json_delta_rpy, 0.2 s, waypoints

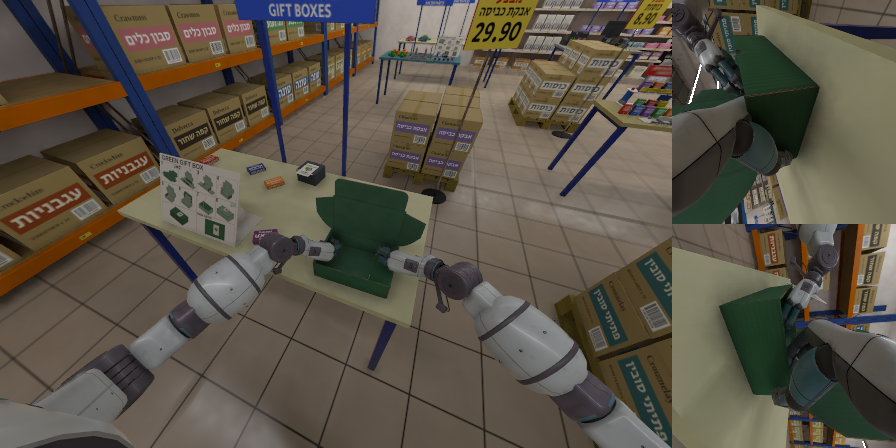R 675 -128 850, 77 9 -63, 3 98 17, 43, tips 21 28 153, 29 95 154, 6 87 154. L 725 124 816, 84 -7 -54, 15 98 10, 4, tips 22 -50 152, 30 -75 152, 6 -74 156. Base. Head 8 45. Camera 162 11 1499, 70 10 -71, 14 -99 0

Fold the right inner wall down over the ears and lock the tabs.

{"right": {"position": {"x": -0.9, "y": 0.3, "z": -14.0}, "rotation": {"roll": -3.4, "pitch": 0.0, "yaw": -3.1}, "grip": 0.30, "thumb": {"thumb_x": 0.1, "thumb_y": 4.5, "thumb_z": 0.0}, "index": {"index_x": 0.5, "index_y": 0.6, "index_z": 0.7}, "middle": {"middle_x": 0.0, "middle_y": -6.7, "middle_z": 0.0}}, "left": {"position": {"x": 0.5, "y": -2.6, "z": -6.9}, "rotation": {"roll": -0.9, "pitch": -4.4, "yaw": 0.1}, "grip": 0.00, "thumb": {"thumb_x": 2.8, "thumb_y": -27.0, "thumb_z": -12.1}, "index": {"index_x": -0.5, "index_y": 8.7, "index_z": -3.2}, "middle": {"middle_x": 0.7, "middle_y": 15.4, "middle_z": -7.0}}, "base": {"forward": 0.0, "left": -0.1, "turn_left": 0.0}, "head": {"pan": 0.4, "tilt": 0.2}}
